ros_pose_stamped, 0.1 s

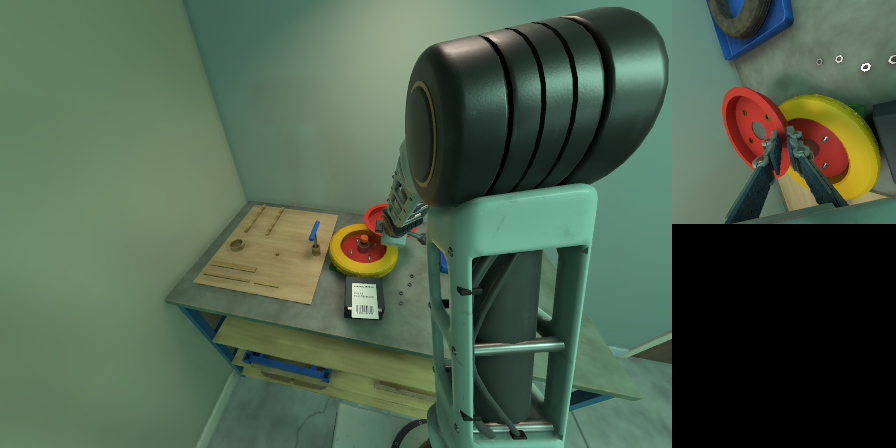R 568 79 1069, 61 -2 -79, -79 2 -61, 10. Base. Camera 3 151 1593, 74 14 -65, 19 -98 0
pose: {position: {x: 0.5683, y: 0.0786, z: 1.0691}, orientation: {x: -0.660, y: 0.677, z: -0.234, w: 0.226}}
gripper: {position: 0.0104}
base: {forward: 0.0000, left: 0.0000, turn_left: 0.000}

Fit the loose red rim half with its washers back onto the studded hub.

pose: {position: {x: 0.5447, y: 0.1107, z: 1.0691}, orientation: {x: -0.661, y: 0.675, z: -0.235, w: 0.228}}
gripper: {position: 0.0000}
base: {forward: 0.0001, left: 0.0000, turn_left: 0.000}
